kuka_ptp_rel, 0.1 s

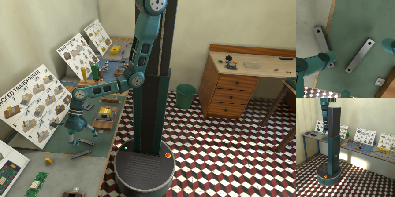R joints 55 7 83 32 -64 125, 346 -285 869, 1 -1 -100, -99 12 -1, 93, tips 0 -26 154, 59 34 153, -60 35 152. Torso joints 835. Base. Camera 843 117 1573, -78 -11 -61, -17 98 4

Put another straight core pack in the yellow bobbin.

GRIP(86.5)
